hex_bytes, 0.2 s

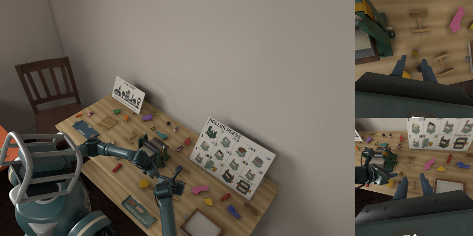R 45 1026 647, 24 72 65, 94 0 -34, 32. L -48 1198 802, 38 90 20, 46 0 -89, 40. Base. Camera 1298, 3 69 72, 100 -5 0

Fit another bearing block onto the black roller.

7F680C7F7800800800B5E7E28378D5800800800A35800800800
